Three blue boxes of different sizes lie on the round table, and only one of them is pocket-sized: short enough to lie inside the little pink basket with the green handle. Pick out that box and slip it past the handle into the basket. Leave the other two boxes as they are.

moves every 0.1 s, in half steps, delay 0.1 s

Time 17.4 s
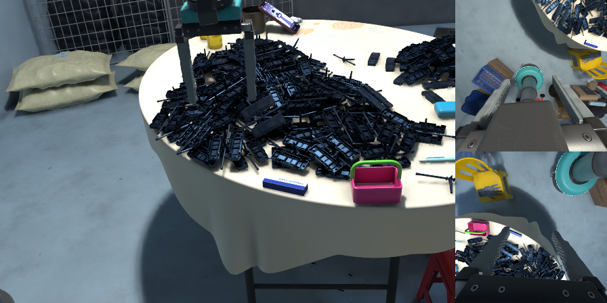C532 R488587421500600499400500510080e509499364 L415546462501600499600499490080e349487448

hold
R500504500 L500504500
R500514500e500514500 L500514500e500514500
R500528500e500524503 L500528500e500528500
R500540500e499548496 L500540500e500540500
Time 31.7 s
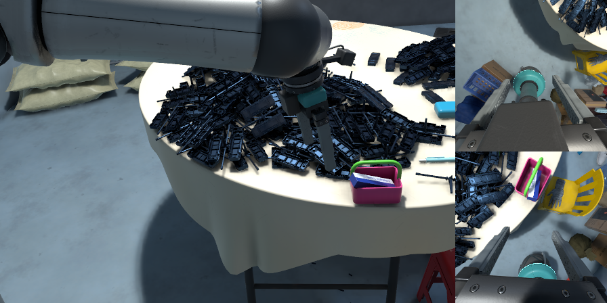C532 R527627437517598505529500404080e507544372 L415581462501600499600499490080e349522448

done
